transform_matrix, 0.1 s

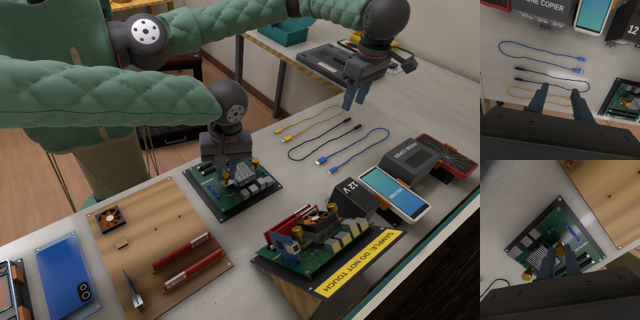R 542 328 61, -1 0 -100, -26 -97 0, 18. L 519 690 170, 0 0 -100, 22 -98 0, 44. Camera 975 165 583, -64 29 -71, 39 92 3
right matrix: 0.966 -0.259 -0.006 0.542 -0.259 -0.966 0.002 0.328 -0.006 -0.001 -1.000 0.061; gripper: 0.018
left matrix: 0.976 0.219 -0.002 0.519 0.219 -0.976 -0.004 0.690 -0.003 0.003 -1.000 0.170; gripper: 0.044

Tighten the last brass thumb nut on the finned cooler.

right matrix: 0.713 -0.701 0.005 0.543 -0.701 -0.713 -0.004 0.328 0.006 -0.001 -1.000 0.061; gripper: 0.010
left matrix: 0.976 0.219 -0.003 0.519 0.219 -0.976 -0.003 0.690 -0.003 0.002 -1.000 0.169
